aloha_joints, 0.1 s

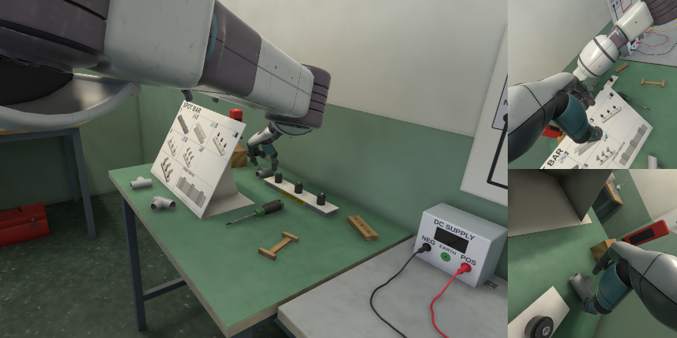R joints 89 7 -91 38 109 -41 -75, 938 66 47, 33 -5 -94, 9 100 -2, 42, tips 22 15 153, 22 100 154, 9 54 93. L joints 85 52 -61 115 78 -70 9, 650 126 334, 0 0 -100, -64 77 0, 54, tips 21 -20 153, 30 -95 155, 6 -95 155. Torso joints 523. Base. Camera -121 -499 496, 81 46 -37, 51 -86 4
[1.486, 0.914, -1.057, 2.012, 1.356, -1.220, 0.153, 0.46, 0.021, -0.020, 0.153, 0.030, -0.095, 0.155, 0.006, -0.095, 0.155, 1.551, 0.124, -1.585, 0.662, 1.898, -0.719, -1.304, 0.35, 0.022, 0.015, 0.153, 0.022, 0.100, 0.154, 0.009, 0.054, 0.093, 0.523, 0.000, 0.000, 0.000]

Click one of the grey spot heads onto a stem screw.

[1.486, 0.914, -1.057, 2.011, 1.356, -1.220, 0.152, 0.46, 0.021, -0.020, 0.153, 0.030, -0.095, 0.155, 0.006, -0.095, 0.154, 1.533, 0.107, -1.569, 0.624, 1.901, -0.719, -1.336, 0.35, 0.022, 0.015, 0.153, 0.022, 0.100, 0.154, 0.009, 0.055, 0.092, 0.523, 0.000, 0.000, 0.000]
